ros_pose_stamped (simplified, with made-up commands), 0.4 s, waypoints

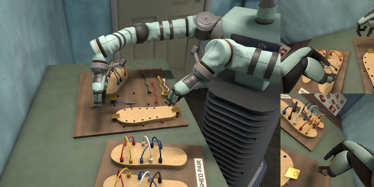R 661 -317 117, -1 3 -100, 85 52 1, 12, tips 13 22 105, 13 57 105, 6 37 62. L 567 -70 197, -5 -37 -93, -99 10 2, 15, tips 12 -20 105, 13 -59 105, 6 -36 62. Base. Camera 1087 258 632, -62 -56 -56, -67 74 0
right_pose: {position: {x: 0.6610, y: -0.3174, z: 0.1174}, orientation: {x: -0.490, y: -0.871, z: -0.013, w: 0.012}}
right_gripper: {position: 0.0122}
right_thumb: {thumb_x: 0.0127, thumb_y: 0.0217, thumb_z: 0.1045}
right_index: {index_x: 0.0127, index_y: 0.0565, index_z: 0.1052}
right_middle: {middle_x: 0.0056, middle_y: 0.0365, middle_z: 0.0619}
left_pose: {position: {x: 0.5672, y: -0.0697, z: 0.1965}, orientation: {x: 0.660, y: -0.728, z: 0.119, w: 0.145}}
left_gripper: {position: 0.0153}
left_thumb: {thumb_x: 0.0122, thumb_y: -0.0195, thumb_z: 0.1048}
left_index: {index_x: 0.0128, index_y: -0.0586, index_z: 0.1052}
left_middle: {middle_x: 0.0057, middle_y: -0.0362, middle_z: 0.0624}
base: {forward: 0.0000, left: 0.0000, turn_left: 0.000}

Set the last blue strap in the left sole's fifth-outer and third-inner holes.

right_pose: {position: {x: 0.6327, y: -0.3848, z: 0.0782}, orientation: {x: -0.392, y: -0.902, z: 0.064, w: -0.168}}
right_gripper: {position: 0.0124}
right_thumb: {thumb_x: 0.0128, thumb_y: 0.0218, thumb_z: 0.1045}
right_index: {index_x: 0.0126, index_y: 0.0564, index_z: 0.1052}
right_middle: {middle_x: 0.0056, middle_y: 0.0365, middle_z: 0.0613}
left_pose: {position: {x: 0.5095, y: -0.0557, z: 0.2133}, orientation: {x: 0.683, y: -0.723, z: 0.056, w: 0.090}}
left_thumb: {thumb_x: 0.0124, thumb_y: -0.0194, thumb_z: 0.1048}
left_index: {index_x: 0.0127, index_y: -0.0587, index_z: 0.1052}
left_middle: {middle_x: 0.0057, middle_y: -0.0362, middle_z: 0.0625}
base: {forward: 0.0001, left: 0.0000, turn_left: 0.000}
